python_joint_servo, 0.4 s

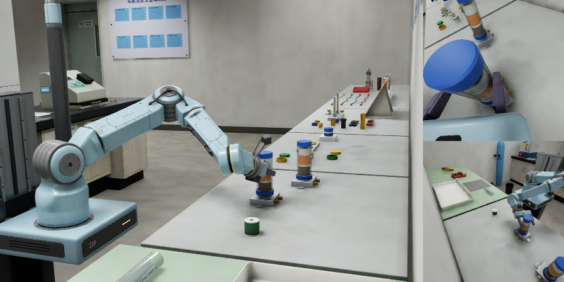R joints 114 -70 113 110 107 108 26, 582 356 102, 39 84 -39, 91 -42 -1, 72. Torso joints 528. Camera 967 -1145 498, -35 92 -18, 93 36 -3
arm.servo_j([1.992, -1.214, 1.970, 1.913, 1.860, 1.890, 0.462])
arm.gripper.move(0.072)
torso.move(0.528)

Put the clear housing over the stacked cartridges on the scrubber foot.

arm.servo_j([1.976, -1.193, 1.882, 1.829, 1.706, 1.764, 0.662])
